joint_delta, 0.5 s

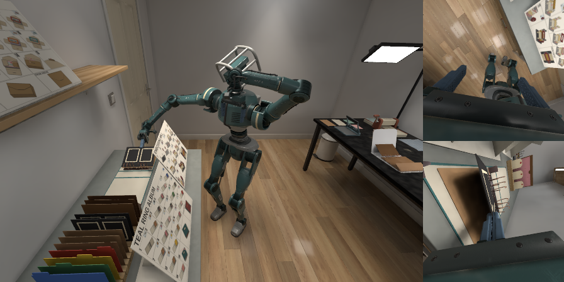R joints 73 69 -118 56 21 57 -33, 523 -473 910, 66 66 -36, 26 25 93, 0. L joints 152 42 -110 111 139 -97 64, 313 163 1270, 0 0 -100, 0 -100 0, 110. Torso joints 440. Base. Camera 1074 692 1649, -65 -57 -50, -67 74 2

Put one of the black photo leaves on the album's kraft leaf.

R500500500500500500500512 B500500500
